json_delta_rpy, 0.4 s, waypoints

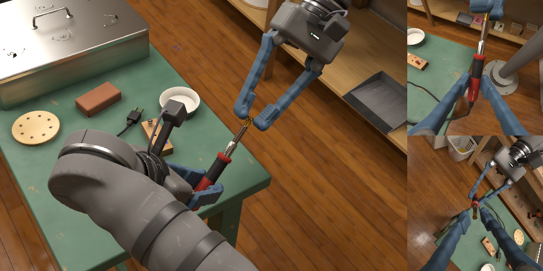R 551 97 1089, 31 65 -70, 79 23 57, 21. L 592 184 1002, -31 -63 -71, -90 44 0, 20. Camera 451 641 1627, 21 -65 -73, -94 -34 4

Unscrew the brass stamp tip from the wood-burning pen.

{"right": {"position": {"x": -0.3, "y": -0.3, "z": 0.0}, "grip": 0.00}, "left": {"position": {"x": -0.1, "y": 0.0, "z": 0.2}, "grip": 0.00}}
